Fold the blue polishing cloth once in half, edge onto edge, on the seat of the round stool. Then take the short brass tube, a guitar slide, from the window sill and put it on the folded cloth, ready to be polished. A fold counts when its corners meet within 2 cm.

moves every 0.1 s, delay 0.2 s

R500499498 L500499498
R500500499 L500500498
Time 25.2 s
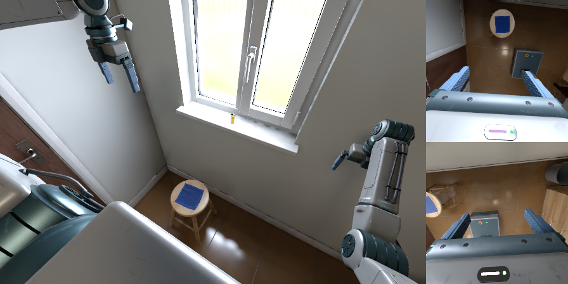C545 R636641344500600500587500450110e594620271 L427566377500600500587500450110e368515309

R500503499e500503501 L500503498e502501501
R500507499e500507501 L500507498e502505501
R500513498e501513501 L500512498e502511500
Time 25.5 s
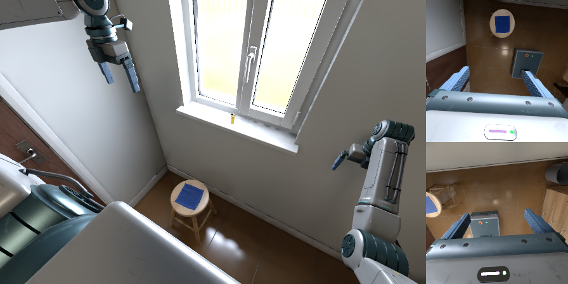C545 R636641344500600500587500450110e594620271 L427566378500600500587500450110e368515309

R501518498e501518501 L500517498e502516500
R501524498e500523501 L500523498e502521501
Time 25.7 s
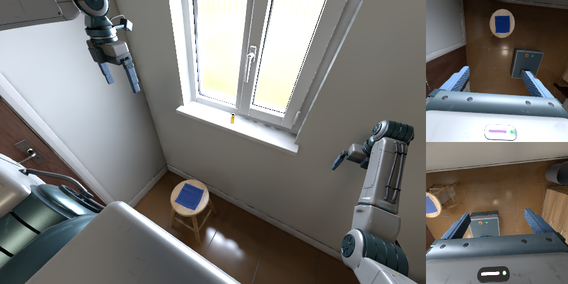C545 R636641344500600500587500450110e594621271 L427566378500600500587500450110e368516309

R501528499e500526501 L500528498e501527502
R500531499e500528500 L501531498e500530502
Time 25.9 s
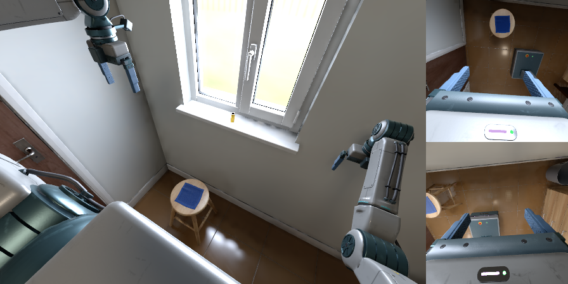C545 R636642344500600500587500450110e594621271 L427566378500600500587500450110e368516309

R500531499e499528500 L500531497e500530502
R500529499e500528500 L500529497e501527501
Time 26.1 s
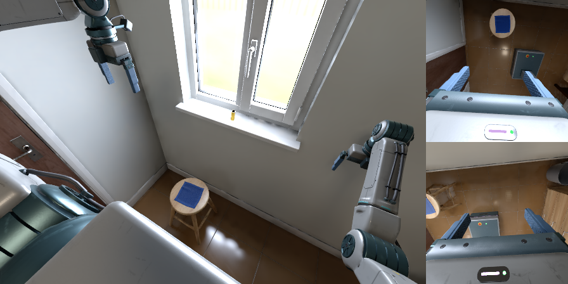C545 R636642344500600500587500450110e594622271 L427566378500600500587500450110e368517309

R500529498e500528501 L500529497e501527501
R500528498e500528501 L500528498e502526501
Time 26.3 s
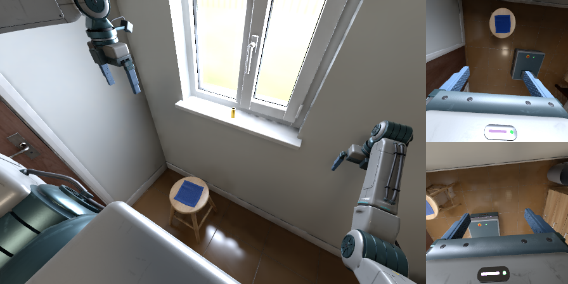C545 R636643344500600500587500450110e594622271 L427567378500600500587500450110e367518309

R500527498e500527501 L501526498e502524500
R500527499e500527501 L500526498e502525501
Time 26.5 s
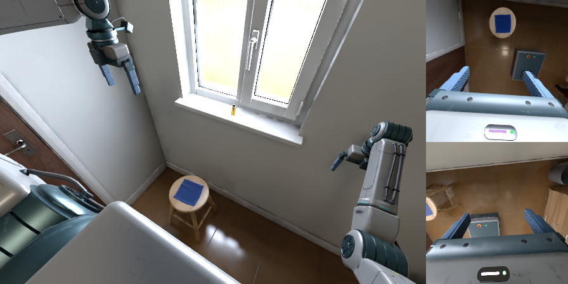C545 R636643344500600500587500450110e594622271 L427567377500600500587500450110e367518309

R500526499e500526501 L500525498e502524500
R500525499e501526501 L500525498e502524500
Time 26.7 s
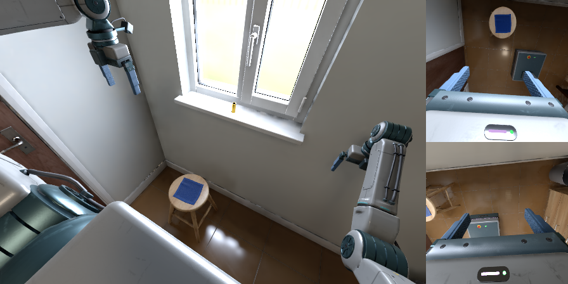C545 R636643344500600500587500450110e594622271 L427567378500600500587500450110e368518309

R500526498e501527501 L500526498e502525501
R501526498e501527501 L500526498e502524501
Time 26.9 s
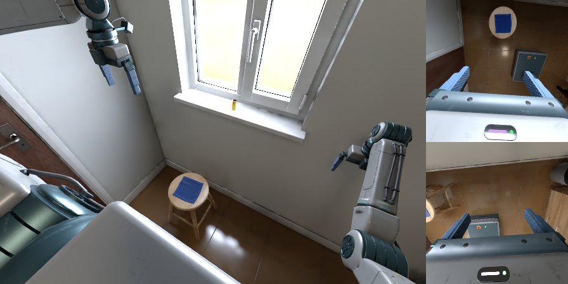C545 R636643344500600500587500450110e594622271 L427567378500600500587500450110e367518309

R501528498e500527501 L500528498e502526501
R501527499e500527501 L500527498e502525501
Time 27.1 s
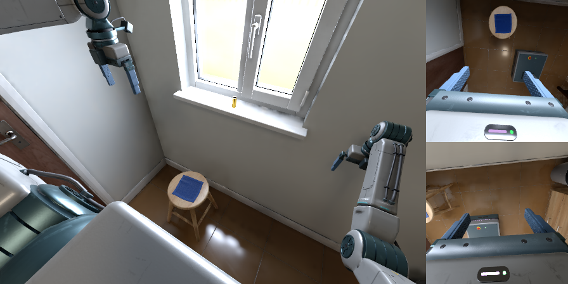C545 R636643344500600500587500450110e594622271 L427567378500600500587500450110e368518309

R500527499e500527501 L500526498e502525500
R500527499e500527501 L500527498e502525501
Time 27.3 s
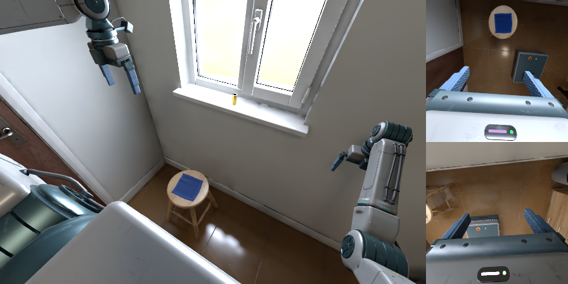C545 R636643344500600500587500450110e594622271 L427567378500600500587500450110e368518309

R500526499e500527501 L500526498e502524500
R500527499e500527501 L500527498e502525501
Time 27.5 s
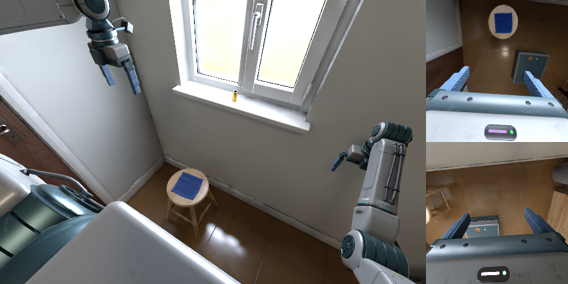C545 R636643344500600500587500450110e594622271 L427567378500600500587500450110e368518309

R500527499e500527501 L500527498e502526501
R500528498e500527501 L500527498e501526501
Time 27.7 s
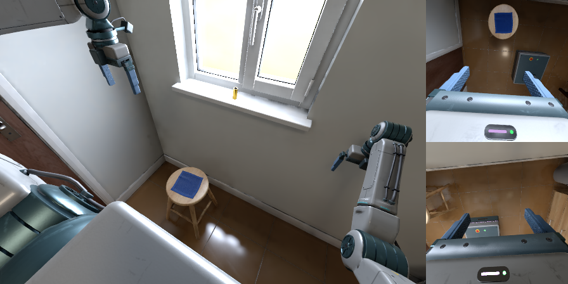C545 R636643344500600500587500450110e594622271 L427567378500600500587500450110e368518309

R500526498e500527501 L500526498e502524500
R500527498e500527501 L500526498e502525500
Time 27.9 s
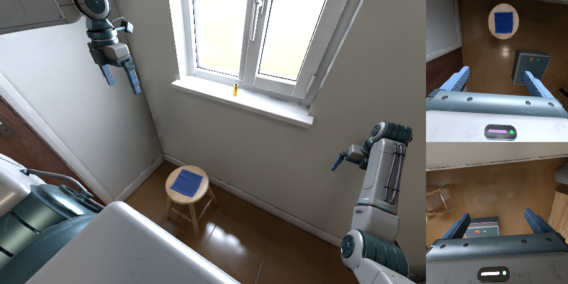C545 R636643345500600500587500450110e594622271 L427567378500600500587500450110e367518309

R501527499e501527501 L501527498e502525501
R501527499e501527501 L501527498e502525501
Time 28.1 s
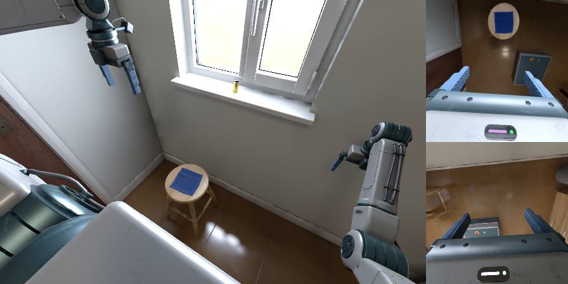C545 R636643344500600500587500450110e594622271 L427567378500600500587500450110e368518309

R501527499e500527501 L500527498e502526501
R500526499e500527501 L500526498e502525500
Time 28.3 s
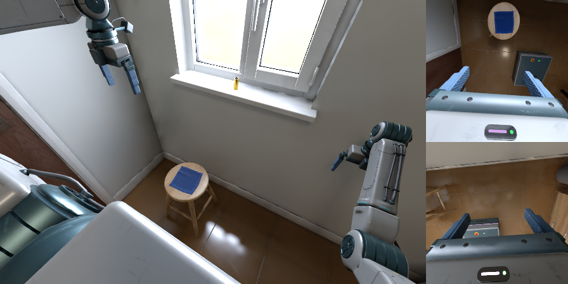C545 R636643344500600500587500450110e594622271 L427567378500600500587500450110e368518309

R500526499e500527501 L500526498e502525500
R500524499e500527501 L500524498e503523500
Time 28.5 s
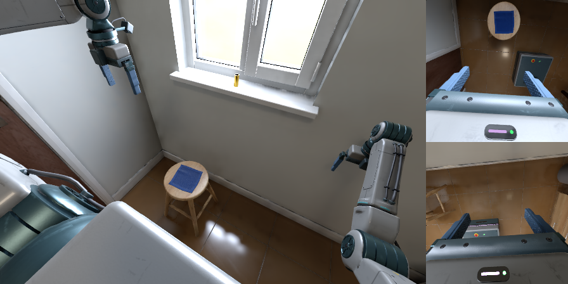C545 R636643344500600500587500450110e594622271 L427567378500600500587500450110e368518309

R500521499e501526502 L500521498e504519499
R500517499e501521502 L500516498e504515499
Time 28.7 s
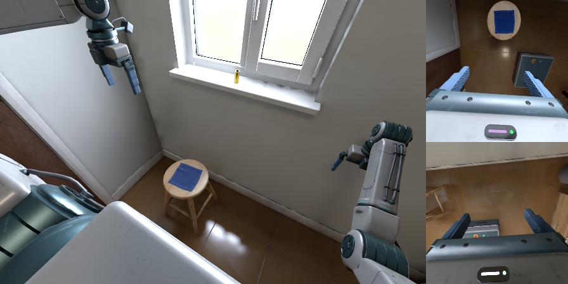C545 R636643344500600500587500450110e594622271 L427567378500600500587500450110e368517309

R500512499e501514502 L500511498e503509499
hold
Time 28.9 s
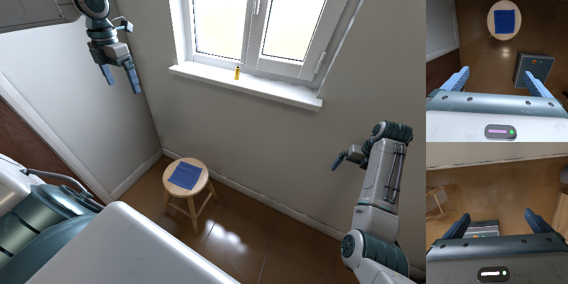C545 R636642344500600500587500450110e594621271 L427566378500600500587500450110e368516309

hold
hold
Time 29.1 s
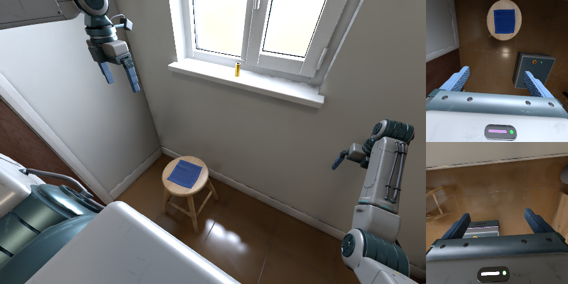C545 R636641344500600500587500450110e594620272 L427565378500600500587500450110e368515309

hold
hold
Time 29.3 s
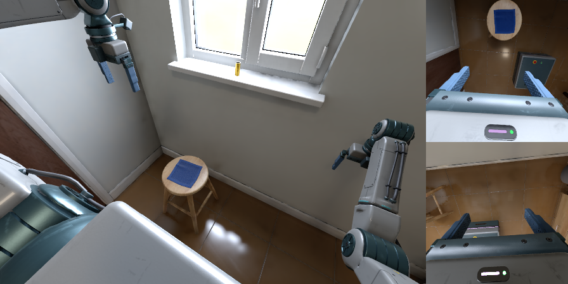C545 R636641345500600500587500450110e594620272 L427565378500600500587500450110e368514309

L499501501
L497503504501500499500
L494506509502499499500
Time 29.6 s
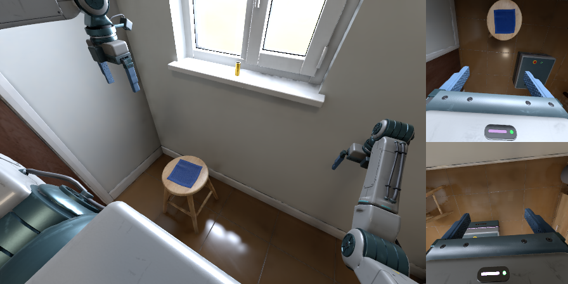C545 R636641345500600500587500450110e594620272 L427566378500600500587500450110e368515309

L491510514503499498500
L488515519504498497500
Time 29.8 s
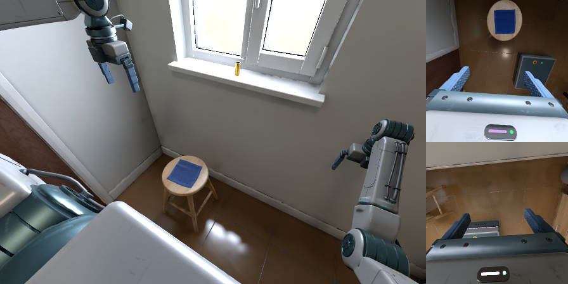C545 R635641345500600500587500450110e594620272 L427567379501600500587500450110e368516310

L486520524505498497500
L483525527505497496500
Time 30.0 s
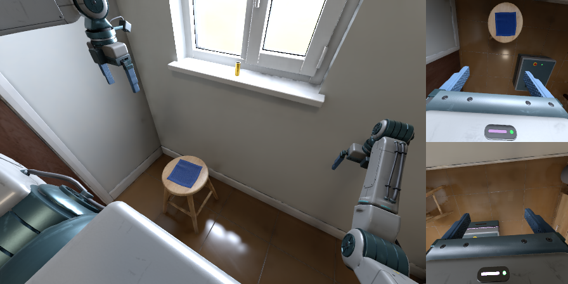C545 R635641345500600500587500450110e594620272 L425569382502600502587499451110e366520311

L481531531505496496500
L479537533505495496500
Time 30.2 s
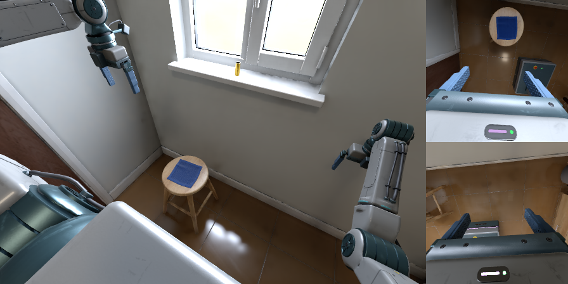C545 R636641345500600500587500450110e594620272 L422572387504600505588499452110e365527312

L478544534505495497500
L477551534505494497500
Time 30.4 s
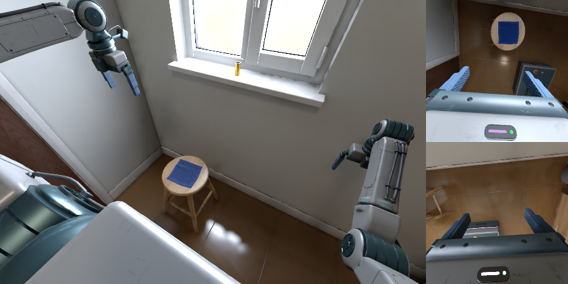C545 R636641345500600500587500450110e594620272 L419578392507599508589498454110e364535314

L477559533505494498500e503572513
L479567531504493498500
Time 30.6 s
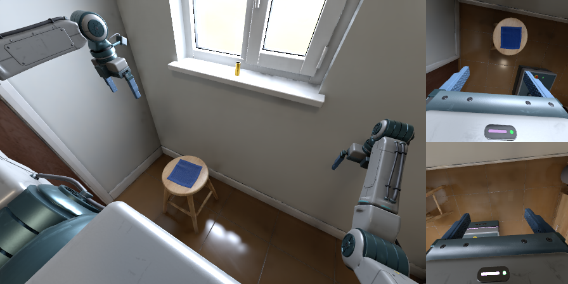C545 R636641345500600500587500450110e594620272 L416586398508599510590497457110e363544316

L481574528502493498500
L484581524501493499500
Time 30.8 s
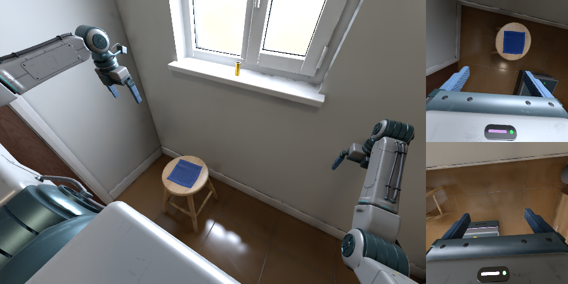C545 R636641345500600500587500450110e594620272 L412596404509599513592497460110e364556318

L489587520500493500500
L494592514499493501500
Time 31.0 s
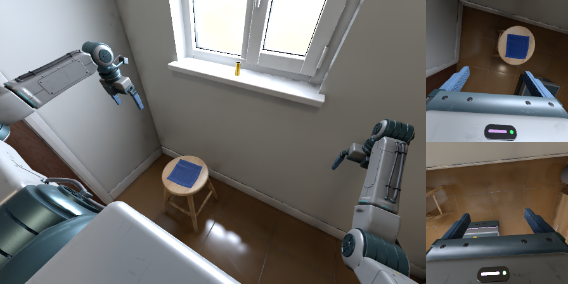C545 R636641344500600500587500450110e594620271 L409608408510599514593495464110e366568319

L500595509497494501500
L506596503496494502500
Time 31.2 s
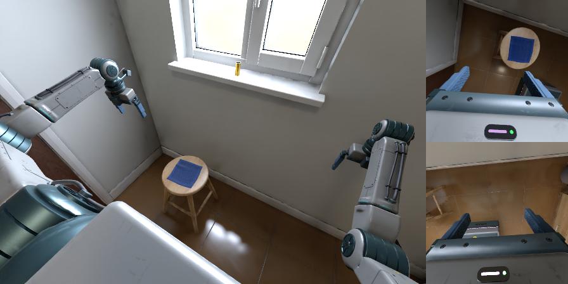C545 R636641344500600500587500450110e594620271 L408623411509599513594495467110e369581320

L513595499495496502500
L520590498495498502500
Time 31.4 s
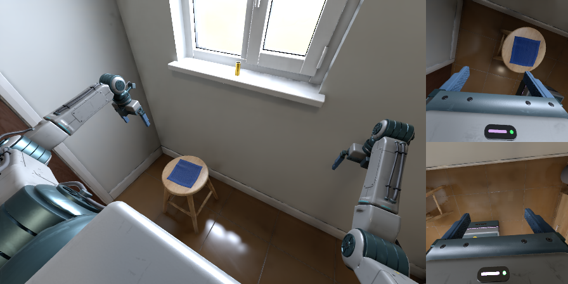C545 R636641344500600500587500450110e594620271 L408638412509599511595495471110e375593320

L526583498496500502500
L531576498497502502500
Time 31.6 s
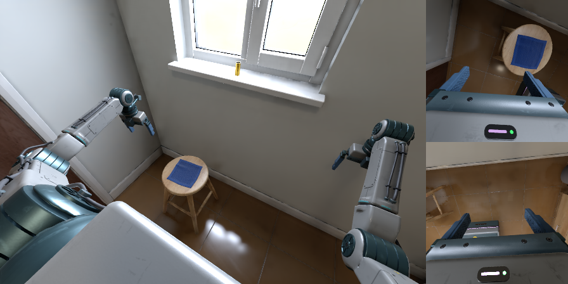C545 R636641344500600500587500450110e594620271 L410654412507599509596495472110e382605320

L535570497497503502500
L538563495497504502500
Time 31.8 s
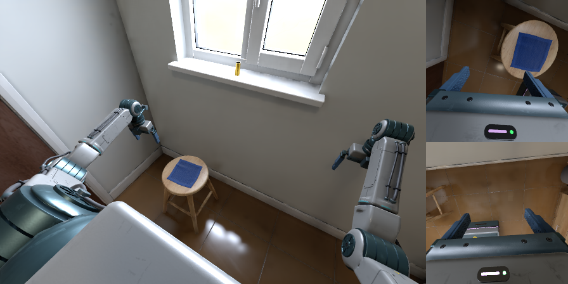C545 R636641344500600500587500450110e594620271 L415667412507600506596495472110e389614321

L540556493497505502500
L539548492497505502500
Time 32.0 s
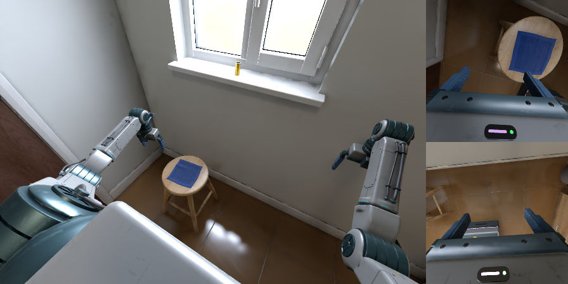C545 R636641344500600500587500450110e594620271 L421678412506600504595496470110e397621321

L537541491497505502500
L533533492497505501500
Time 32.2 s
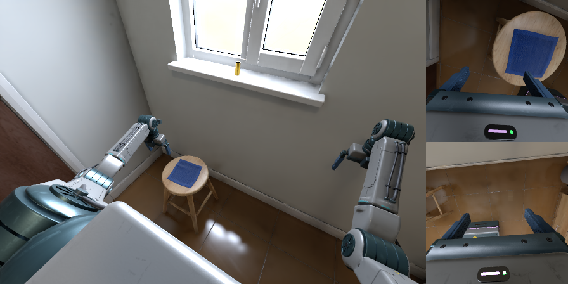C545 R635641344500600500587500450110e594620271 L427686411505600502594496468110e405626321

L528527492498504501500
L521519494498503501500
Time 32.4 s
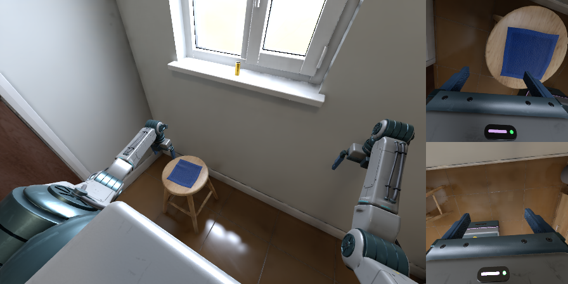C545 R635641344500600500587500450110e594620271 L432692410504600500594496465110e411630321

L514512495
L508506497
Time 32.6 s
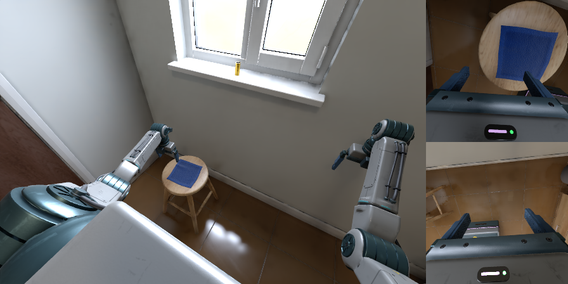C545 R635641344500600500587500450110e594620271 L436696409504600499593496463110e415632321

hold
hold
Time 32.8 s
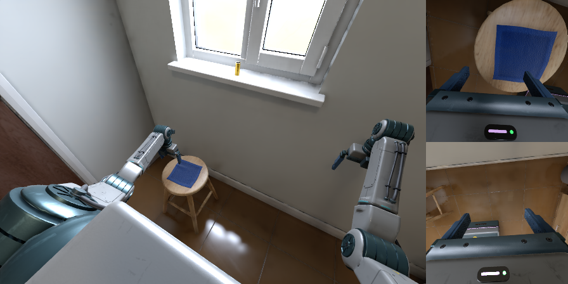C545 R635641344500600500587500450110e594620271 L438698408503600498593496463110e416633321

L501498499
hold
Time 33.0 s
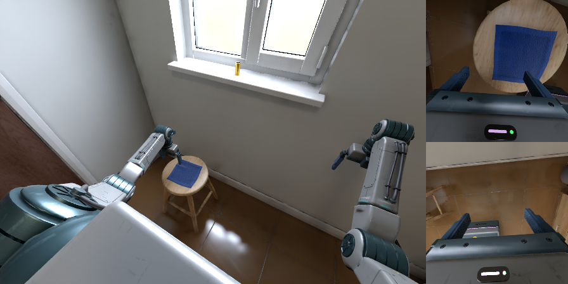C545 R635641344500600500587500450110e594620271 L438698408503600498593496463110e417633321

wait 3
L500497498
hold
L500496498
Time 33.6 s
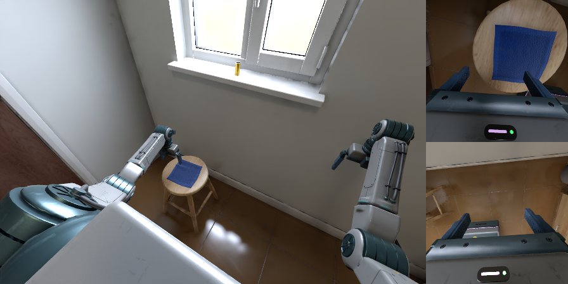C545 R635641344500600500587500450110e594620271 L438698408503600498593496463110e417633321

hold
hold
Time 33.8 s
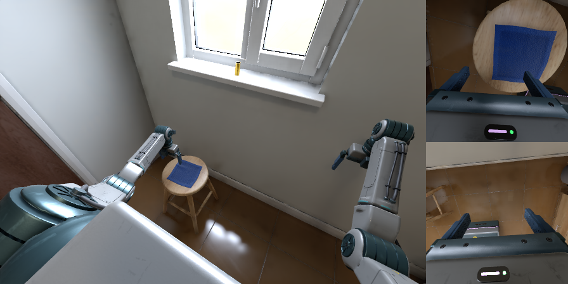C545 R635641344500600500587500450110e594620271 L438698408503600498593496463110e416633321

hold
L500505500500501500460
